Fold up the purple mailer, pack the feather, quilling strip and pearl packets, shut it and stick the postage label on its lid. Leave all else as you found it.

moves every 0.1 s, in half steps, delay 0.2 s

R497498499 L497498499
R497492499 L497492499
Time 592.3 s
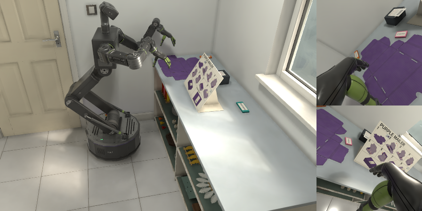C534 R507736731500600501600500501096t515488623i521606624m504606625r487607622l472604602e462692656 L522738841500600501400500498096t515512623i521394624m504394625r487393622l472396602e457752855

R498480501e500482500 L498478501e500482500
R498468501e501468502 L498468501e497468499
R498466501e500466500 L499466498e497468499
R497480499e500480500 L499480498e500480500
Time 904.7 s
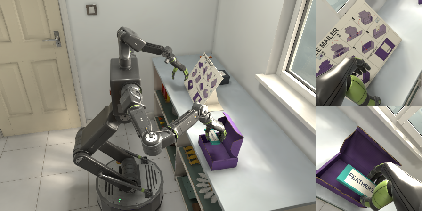C534 R576745532500600497598501520044t515517624i521576625m504576625r488576621l472572609e495709481 L541749706500600500402500522074t515498624i521409625m504409625r487408622l473409608e447699742

R537570519e528534523
R535568511
R528566505
R518566504
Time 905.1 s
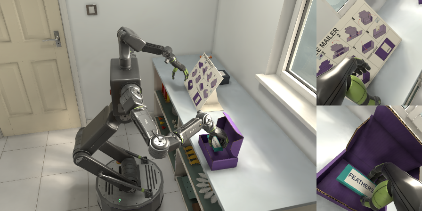C534 R584763539500600497598501520044t515517624i521576625m504576625r488576621l472572609e502719486 L541750706500600500402500522074t515498624i521409625m504409625r487408622l473409608e447699742

R510556501
R503542501
R500522500499500498500
hold
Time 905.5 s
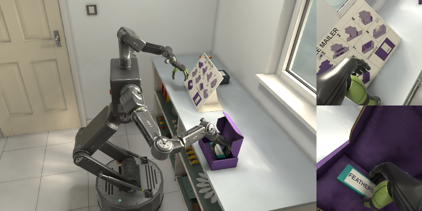C534 R589777540500600497598501520044t515517624i521576625m504576625r488576621l472572609e505725490 L541749706500600500402500522074t515498624i521409625m504409625r487408622l473409608e447699742

hold
hold
Rt499511498i500495499m500497499r501499500
Rt500501500i500501500m500500501r500500501
Rt500498500i500502500m500502500r500502500l500502500
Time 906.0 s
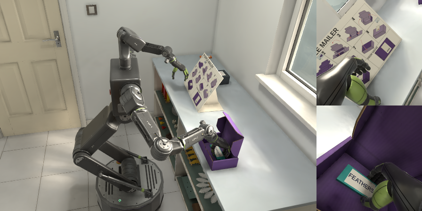C534 R589780540501600496598500520044t515516624i521575625m504576625r488576621l472572609e505726491 L541749706500600500402500522074t515498624i521409625m504409625r487408622l473409608e447699742

Rt500497500i500505500m500504500r500504500l500505500
Rt500493500i500510501m500510500r500509500l500514500
Rt501493500i500511500m500510500l501511500
Rt501496500i500510500m500506500
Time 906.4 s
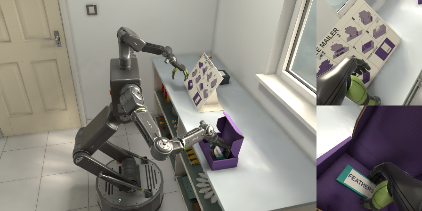C534 R589780540501600496598500520049t515513624i521577625m504578625r488578622l472575609e505726491 L541749706500600500402500522074t515498624i521409625m504409625r487408622l473409608e447699742

R499502498i500507500m500501500l500503500
Rt500501500i500504500
Ri500502500
Ri500501500
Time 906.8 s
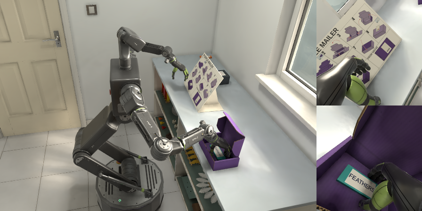C534 R589780540501600497598499520065t515507624i521589625m504586625r488585622l473587609e505726491 L541749706500600500402500522074t515498624i521409625m504409625r487408622l473409608e447699742

Ri500499500
Ri500498500
R496484497 L502498495500508500500
R494456497i500497500 L506498486500520500500
R489430497 L509498479500528500500
R477420494i500498500 L511498478500532500500
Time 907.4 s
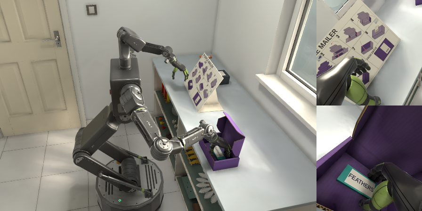C534 R589778540501600496598500520064t515508624i521588625m504586625r488585622l473588609e504726490 L541749705500600500404500527074t515498624i521409625m504409625r487408622l473409608e448699742

R465416489 L509496479500532500500t500502500i500498500m500497500r500498500l500496498
R453414480 L508496477499532498500
R444416469 L508498477499532498500
R438418456 L508498477500530500500
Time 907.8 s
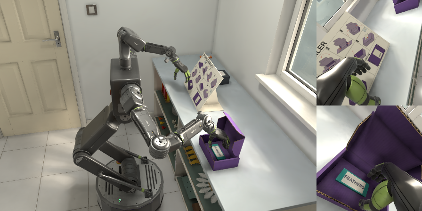C534 R583761538501600496598500520063t515508624i521585625m504586625r488586622l473588609e502719486 L544749701500600500413500549077t515499624i521408625m504407625r487407622l473408608e453701742

R437424443 L508496477500530500500t500502500i500498500m500499500r500498500l499496498
R441428429503500501500 L509496479500532500500
R446432420503502501500 L508498485500524500500
R447436415 L504498491
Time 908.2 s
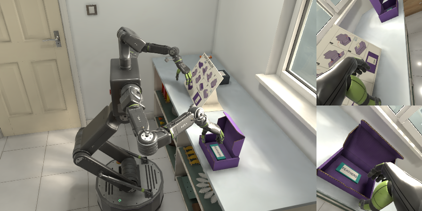C534 R570744528501600496598500520063t515508624i521585625m504586625r488586622l473588609e489705478 L546749696500600500427500568080t515501624i521406625m504406625r487405622l473408608e459703741

R448438412501504502500t500498500i500502500m500501500r500502500l500502500e408428497 L499498498500502500500
R449438409503504501500e412446504
R451440408503504501500
R451442408501504502500
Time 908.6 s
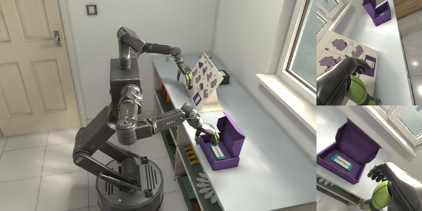C534 R558730509501600497598500518064t515507624i521586625m504586625r488587622l472589609e468688475 L547749694500600500433500574082t515502624i521405625m504405625r487404622l473408608e463704741

R452442410501504502500t500498500i500502500m500502500r500502500l500502499
R454442411503504501500
R453442409503504501500t500498500i500502500m500503500r500502500
R452442410501504502500
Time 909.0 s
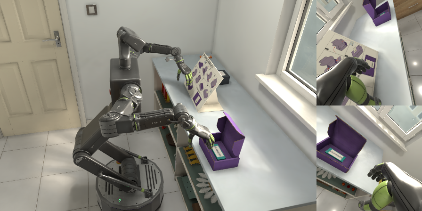C534 R547717489501600499599499515067t515506624i521588625m504588625r488588622l472590609e451680477 L547749694500600500433500574082t515502624i521405625m504405625r487404622l473408608e463703741

R463454431m500501500l500499501
R484478470
Rl501500500
R502500504l500501500
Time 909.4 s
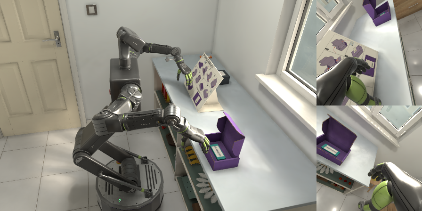C534 R538706472501600500599499513070t515504624i521589625m504590625r488590622l472591608e444679479 L546749694500600500433500574082t515502624i521405625m504405625r487404622l473408608e463703741

hold
hold
hold
R501500502 L502500504
hold
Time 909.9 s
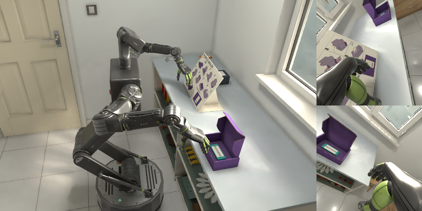C534 R538706473500600500599500513070t515504624i521589625m504590625r488590622l472591609e444679479 L547749694500600500433500574082t515502624i521405625m504405625r487404622l473408608e463703741

hold
hold
B501503500
B502510501
B504520503
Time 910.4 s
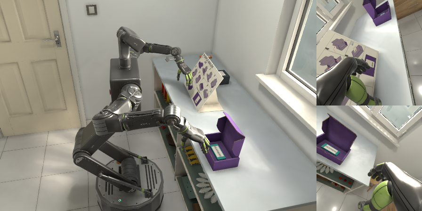C534 R538707473500600500599500513070t515504624i521589625m504590625r488590622l472591609e444679479 L547749695500600500433500574082t515502624i521405625m504405625r487404622l473408608e463703741

L500502509 B505530505
B507540507
B509548508
B510554508
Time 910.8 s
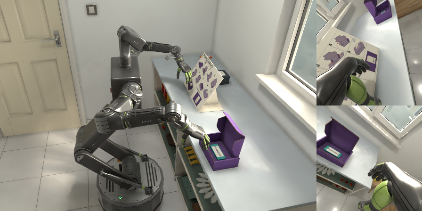C534 R540707481500600500599500514070t515504624i521589625m504590625r488590622l472591609e446679487 L547749703500600501432499573082t515502624i521405625m504405625r487404622l473408608e462703749

B511559509
B511562510
B511563510
B511562509
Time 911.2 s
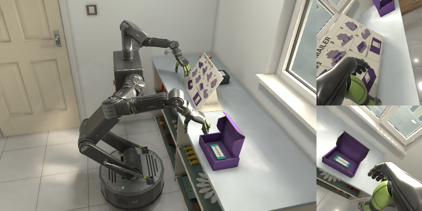C534 R544707508500600500599500516070t515504624i521589625m504590625r488590622l472591609e450679511 L545749730500600500430500571082t515502624i521405625m504405625r487404622l473408608e460703773

B511560509
B511556509
B510551508
B508544507
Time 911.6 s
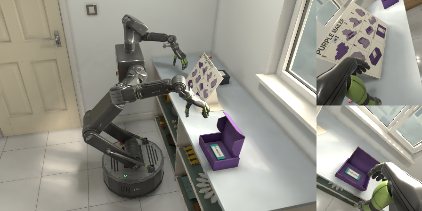C534 R548706539500600500598500519070t515504624i521589625m504590625r488590622l472591609e454679539 L543749761500600500428500569082t515502624i521405625m504405625r487404622l473408608e456703801

B506535505
B504525504
B503514502
hold
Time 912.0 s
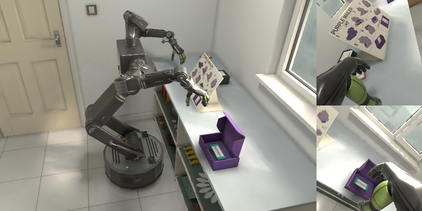C534 R551706562500600499598500521070t515504624i521589625m504590625r488590622l472591609e457679559 L541750784500600500426500568082t515502624i521405625m504405625r487404622l473408608e453703821

hold
hold
hold
hold
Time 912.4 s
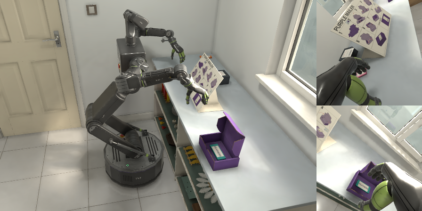C534 R551707565500600500598500522070t515504624i521589625m504590625r488590622l472591609e457679563 L540749786500600500426500568082t515502624i521405625m504405625r487404622l473408608e453703825

hold
R501498502
hold
hold
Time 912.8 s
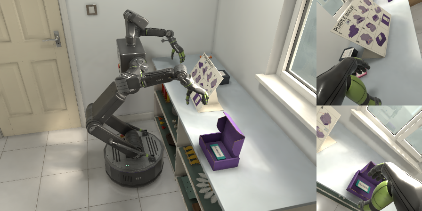C534 R551707565500600500598500522070t515504624i521589625m504590625r488590622l472591609e457679563 L540749787500600500426500568082t515502624i521405625m504405625r487404622l473408608e452703825

hold
L543514495500504500500
L586528490502510499500
L603536488502512499500
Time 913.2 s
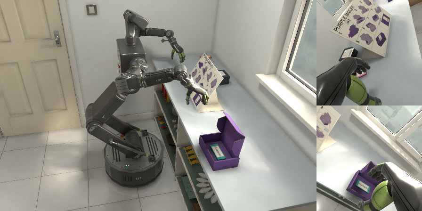C534 R551707565500600500598500522070t515504624i521589625m504590625r488590622l472591609e457679563 L540749786500600500426500568082t515502624i521405625m504405625r487404622l473408608e452703825

L601536489501512497500
L599534490501512497500
L598532488503510496500e598518454
L598532488503510496500e598512445
